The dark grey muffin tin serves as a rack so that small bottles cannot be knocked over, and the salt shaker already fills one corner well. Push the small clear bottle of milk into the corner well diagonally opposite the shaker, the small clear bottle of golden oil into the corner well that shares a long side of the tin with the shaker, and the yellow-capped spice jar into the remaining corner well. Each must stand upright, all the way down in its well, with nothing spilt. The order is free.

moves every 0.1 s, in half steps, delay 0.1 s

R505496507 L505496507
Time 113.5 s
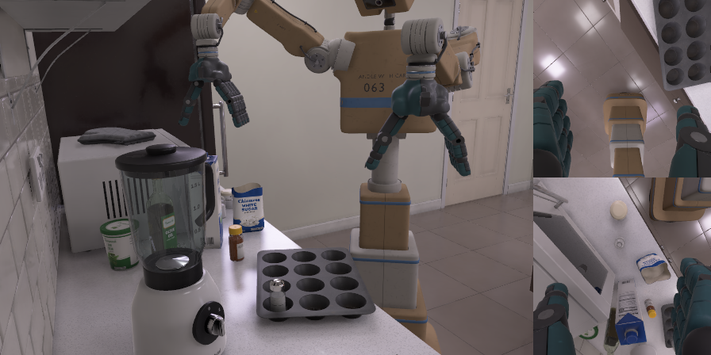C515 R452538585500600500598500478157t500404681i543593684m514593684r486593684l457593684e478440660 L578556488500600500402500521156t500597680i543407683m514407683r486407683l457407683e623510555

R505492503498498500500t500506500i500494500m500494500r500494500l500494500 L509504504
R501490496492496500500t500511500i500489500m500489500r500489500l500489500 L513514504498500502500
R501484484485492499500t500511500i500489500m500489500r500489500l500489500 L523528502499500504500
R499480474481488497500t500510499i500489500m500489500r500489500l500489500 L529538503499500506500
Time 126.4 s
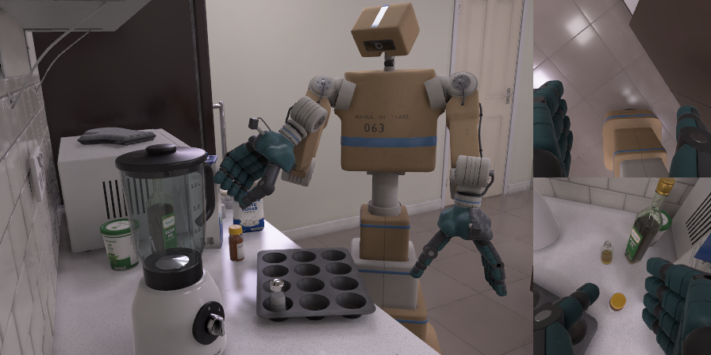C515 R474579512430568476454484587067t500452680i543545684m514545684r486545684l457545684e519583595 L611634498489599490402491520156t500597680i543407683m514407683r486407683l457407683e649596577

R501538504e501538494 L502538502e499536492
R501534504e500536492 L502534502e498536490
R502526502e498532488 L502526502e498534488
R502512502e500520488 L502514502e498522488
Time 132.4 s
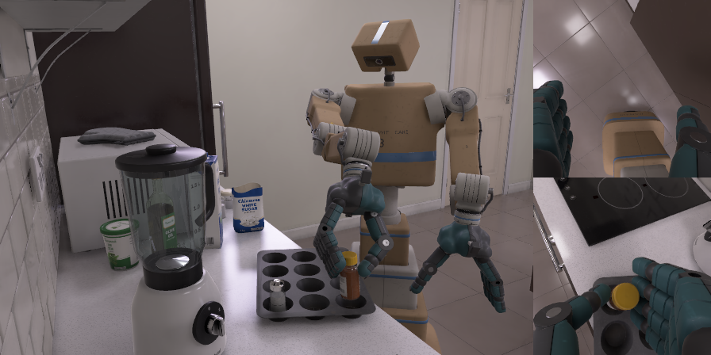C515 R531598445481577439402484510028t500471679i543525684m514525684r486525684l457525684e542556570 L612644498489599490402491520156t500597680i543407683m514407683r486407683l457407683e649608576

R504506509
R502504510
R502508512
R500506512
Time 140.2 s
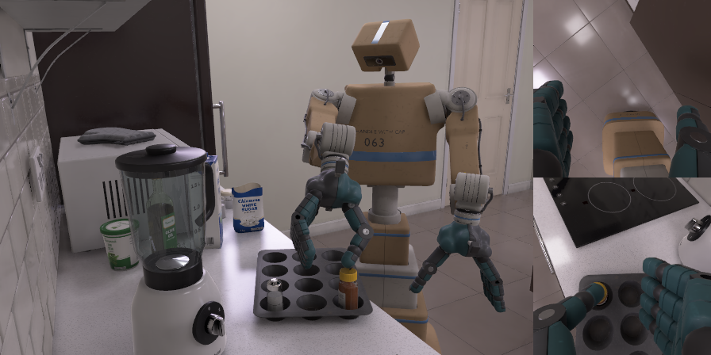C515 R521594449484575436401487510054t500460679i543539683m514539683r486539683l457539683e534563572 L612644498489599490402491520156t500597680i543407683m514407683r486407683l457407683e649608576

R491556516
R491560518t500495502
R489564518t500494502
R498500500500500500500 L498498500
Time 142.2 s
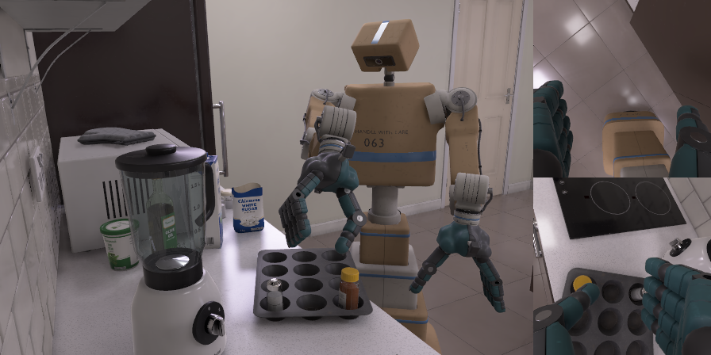C515 R517584451477575438406465494064t500453680i543543683m514543683r486543683l457543683e533560572 L611644498489599490402491520156t500597680i543407683m514407683r486407683l457407683e649608576

R479480518516480530500
R477482521516480530500
R475484521517480527500
R472484522519480525500
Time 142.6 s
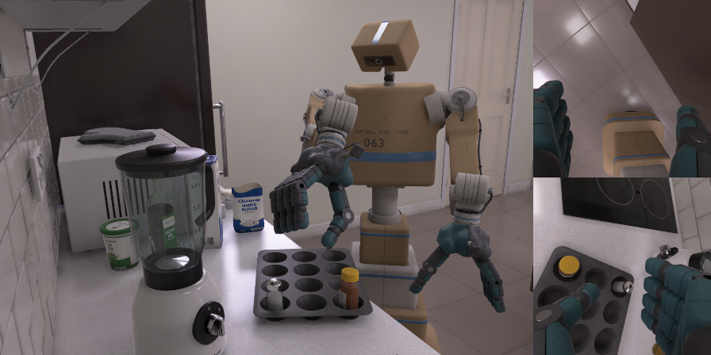C515 R512581454469576443419448474064t500453680i543543683m514543683r486543683l457543683e533557571 L611644498489599490402491520156t500597680i543407683m514407683r486407683l457407683e649608576

R470486524521480525500
R468488524521480525500
R466488525521478523500
R462490527523478522500
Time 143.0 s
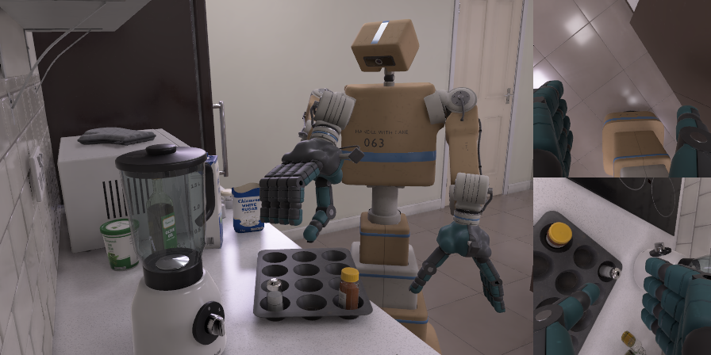C515 R506579457463578449435439454064t500453680i543543683m514543683r486543683l457543683e532554570 L611644498489599490402491520156t500597680i543407683m514407683r486407683l457407683e649608576

R459490528522478520500
R457492529524478520500
R451492532524478520500
R449494532524476518500
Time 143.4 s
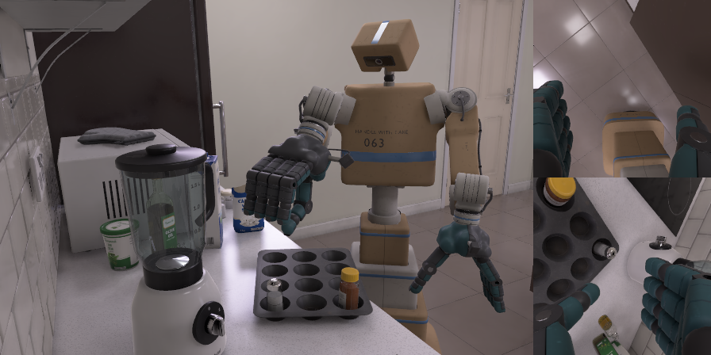C515 R496577462459580456455440434064t500453680i543543683m514543683r486543683l457543683e529551571 L611644498489599490402491520156t500597680i543407683m514407683r486407683l457407683e649608576

R444496535523476516500
R440498536523474516500
R434500537523474514500
R428506540525474514500
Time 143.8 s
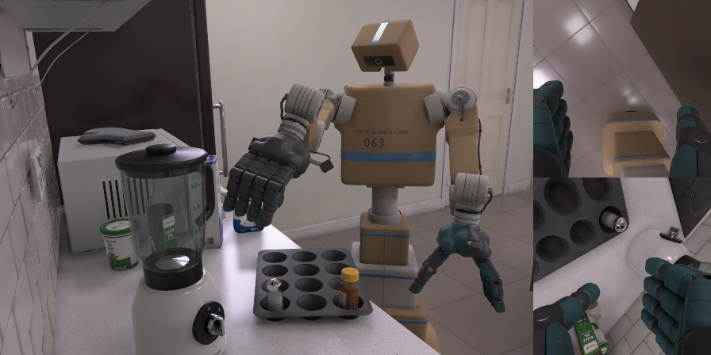C515 R484577468457581462476449418064t500453680i543543683m514543683r486543683l457543683e523550572 L611644498489599490402491520156t500597680i543407683m514407683r486407683l457407683e649608576

R423510543523474514500
R417518544523472512500
R411524545522472510500
R411530545520474510500
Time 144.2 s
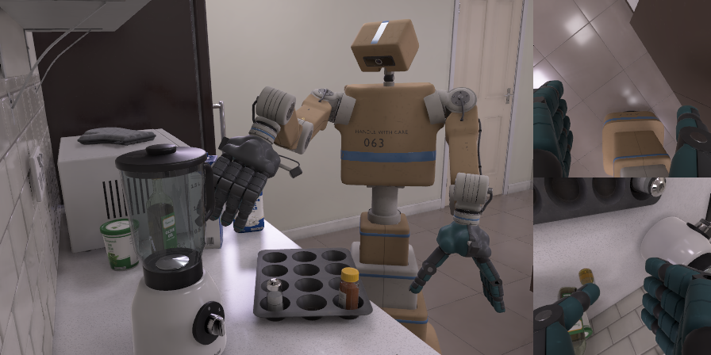C515 R467580476456584467499463407064t500453680i543543683m514543683r486543683l457543683e514550575 L611644498489599490402491520156t500597680i543407683m514407683r486407683l457407683e649608576

R413536543518476509500
R424536539514480508500
R439532532509484506500
R458524526507488505500
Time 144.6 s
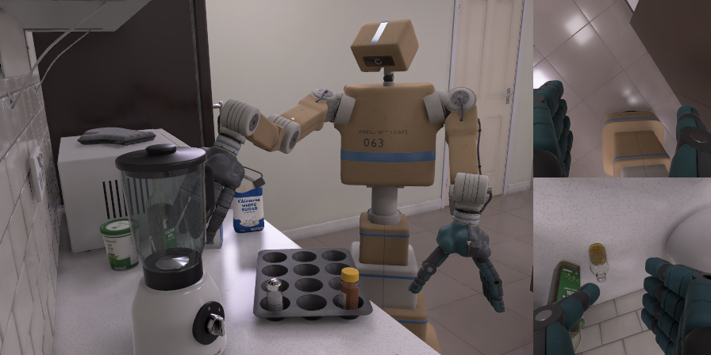C515 R447588484457585471518476405064t500453680i543543683m514543683r486543683l457543683e504551580 L611644498489599490402491520156t500597680i543407683m514407683r486407683l457407683e649608576

R473514519505492503500
R490506514502496502500
hold
R506494509
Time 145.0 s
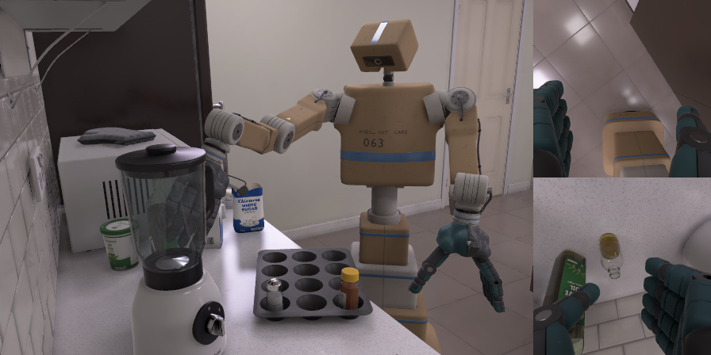C515 R440593487457586471525481405064t500453680i543543683m514543683r486543683l457543683e501551581 L611644498489599490402491520156t500597680i543407683m514407683r486407683l457407683e649608576

hold
hold
R509504513500504498500
R513516516501510494500
R514532518500512492500
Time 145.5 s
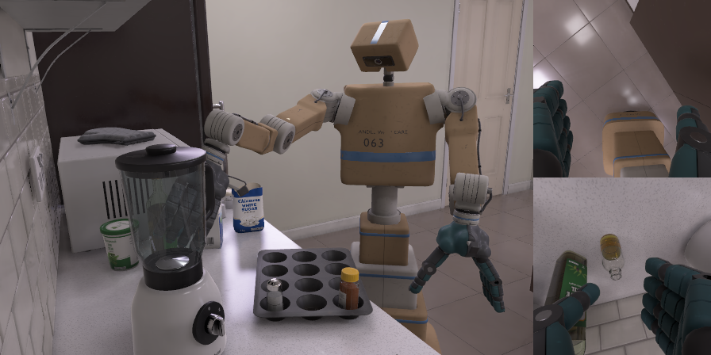C515 R440594487457586472523481405064t500453680i543543683m514543683r486543683l457543683e501551582 L611644498489599490402492520156t500597680i543407683m514407683r486407683l457407683e649608576

R513542516501510494500
R511544514501506496500
R508532511t500502500i500498500m500498500r500498500l500498500
R508522511t500507500i500493500m500493500r500493500l500493500
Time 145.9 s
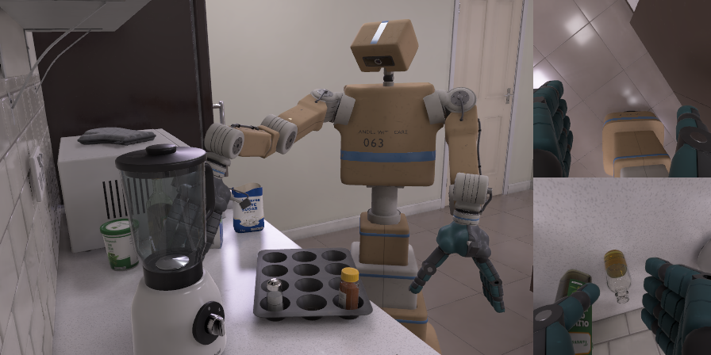C515 R441603488460588476516481403064t500453680i543543683m514543683r486543683l457543683e503551581 L611644498489599490402492520156t500597680i543407683m514407683r486407683l457407683e649608576

R509518513t500512500i500488500m500488500r500488500l500488500
R507508513t500512500i500488500m500488500r500488500l500488500
Rt500512500i500488500m500488500r500488500l500488500
Rt500512500i500490500m500490500r500490500l500490500
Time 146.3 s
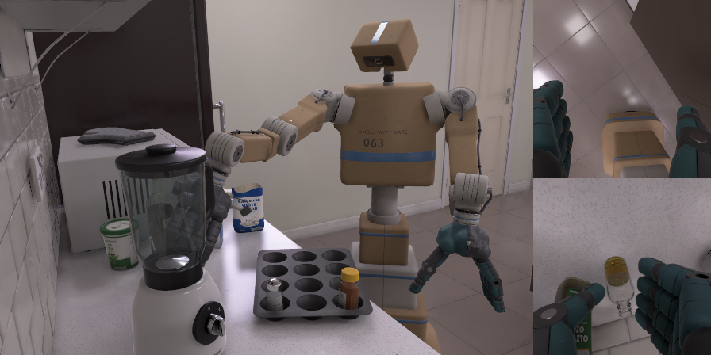C515 R441607488460588476516481403044t500462680i543532683m514532683r486532683l457532683e503552581 L611644498489599490402492520156t500597680i543407683m514407683r486407683l457407683e649608576

Rt500510500i500495500m500495500r500495500l500495500
Rt500502500i500499500m500499500r500499500l500499500
Rt500513495i500496498m500495498r500496498l500496498
Rt500523491i500491497m500490497r500491497l500491497
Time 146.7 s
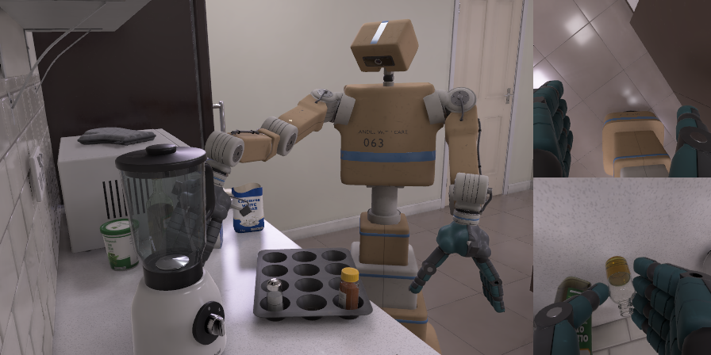C515 R441607488460588476516481403034t500467681i543527684m514527684r486527684l457527684e503552581 L611644498489599490402491520156t500597680i543407683m514407683r486407683l457407683e649608576

Rt500527489i500489496m500488496r500489496l500489496
Rt500528489i500487496m500486496r500487496l500487496
R509482513
R510468512
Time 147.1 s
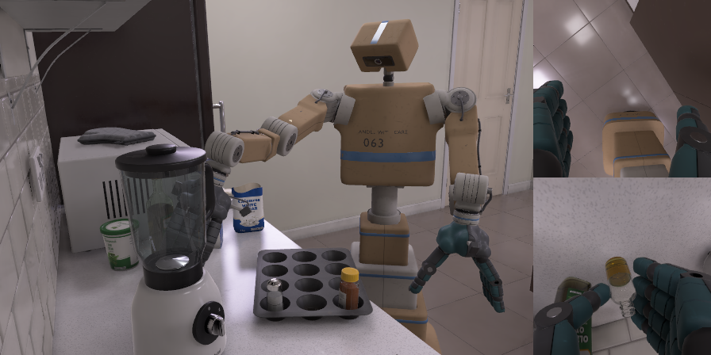C515 R441607488460588476516481403030t500470679i543526683m514526683r486526683l457526683e503552581 L611644498489599490402492520156t500597680i543407683m514407683r486407683l457407683e649608576

R519458513498498500500i500487496r500487496
R530458517500494500500
R544460518500490500500
R565460518500486500500
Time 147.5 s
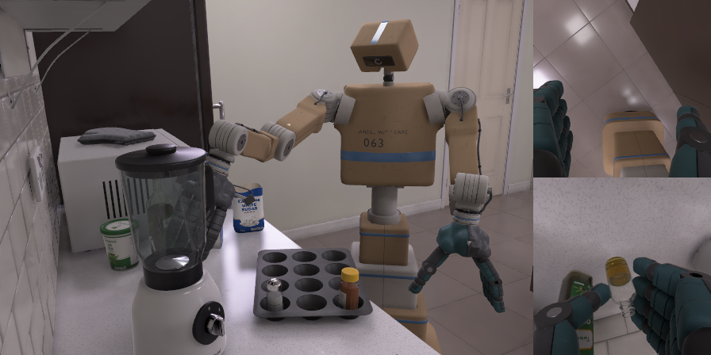C515 R445600489460588474519481404030t500470680i543526683m514526683r486526683l457526683e502557583 L611644498489599490402491520156t500597680i543407683m514407683r486407683l457407683e649608576

R583466521500484500500
R596472524500488500500
R604478525500492500500
R608486524502494498500
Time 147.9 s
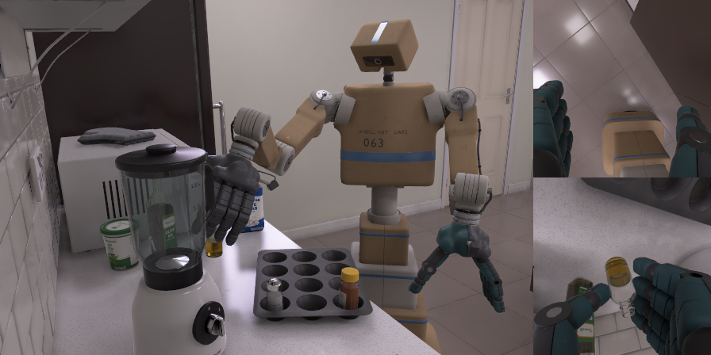C515 R462594493462588470529480406030t500470679i543526683m514526683r486526683l457526683e501570587 L611644498489599490402491520156t500597680i543407683m514407683r486407683l457407683e649608576

R608494522502492498500
R597504518502490500500
R586512514502490500500
R574514512502490498500
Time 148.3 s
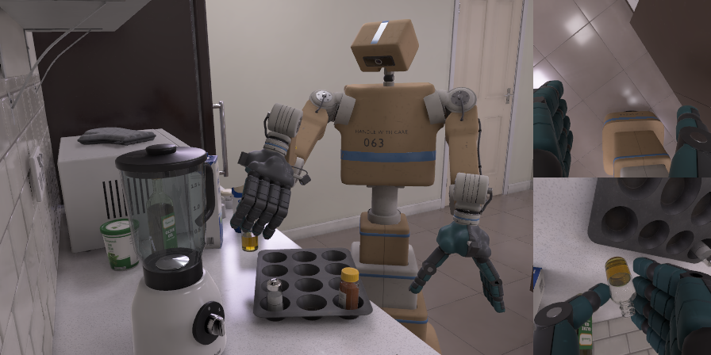C515 R483594497464587467535480409030t500470679i543526683m514526683r486526683l457526683e509580588 L611644498489599490402491520156t500597680i543407683m514407683r486407683l457407683e649608576

R559512509502490498500
R542510506502492500500
R529506505500494500500
hold
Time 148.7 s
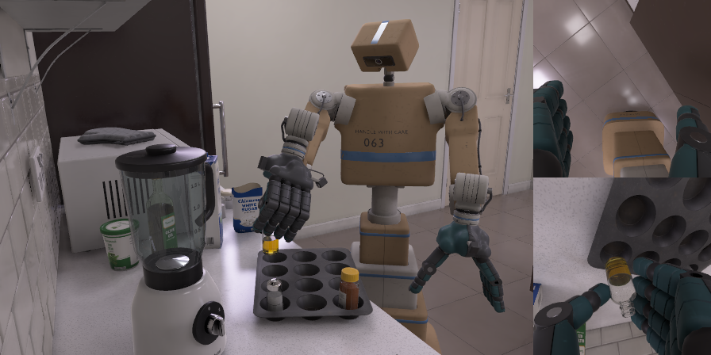C515 R494597499467588466541481411030t500470679i543526683m514526683r486526683l457526683e515586589 L611644498489599490402491520156t500597680i543407683m514407683r486407683l457407683e649608576

R507496503
R503496504502500498500
hold
R500494502500500500500
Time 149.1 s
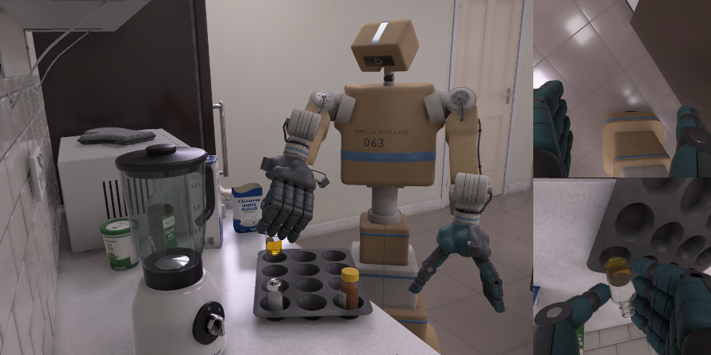C515 R495597499468588466542481411030t500470679i543526683m514526683r486526683l457526683e516587589 L611644498489599490402491520156t500597680i543407683m514407683r486407683l457407683e649608576

R502496502
R503500504496500501500
R503506506
R503508506496500501500
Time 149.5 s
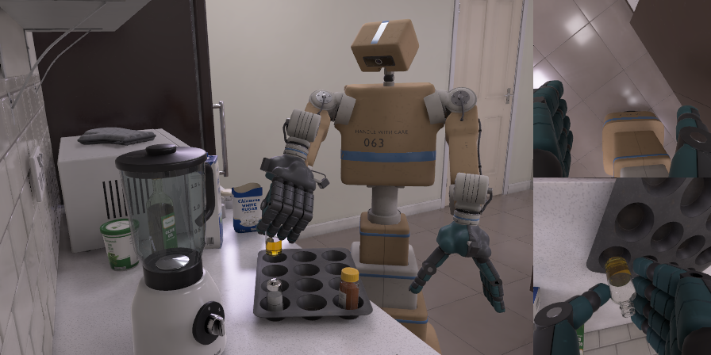C515 R495598499468588464542479411030t500470679i543526683m514526683r486526683l457526683e516588589 L611644498489599490402491520156t500597680i543407683m514407683r486407683l457407683e649608576

R503506504
R503506504498500500500
R503506504498500500500
R503508504498500500500
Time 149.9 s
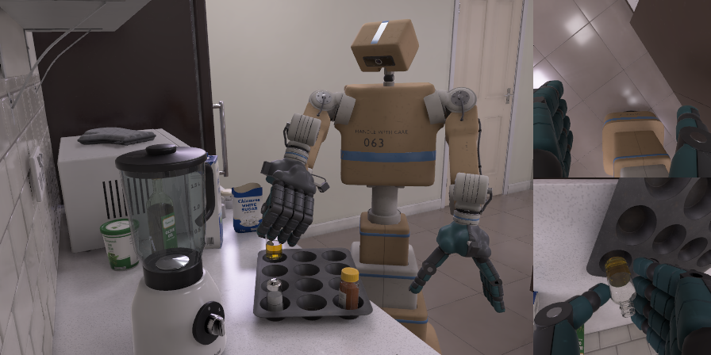C515 R495600499468587463542478412030t500470679i543526683m514526683r486526683l457526683e516590591 L611644498489599490402491520156t500597680i543407683m514407683r486407683l457407683e649608576

R502506502
R502506502
R502506502
R501506504
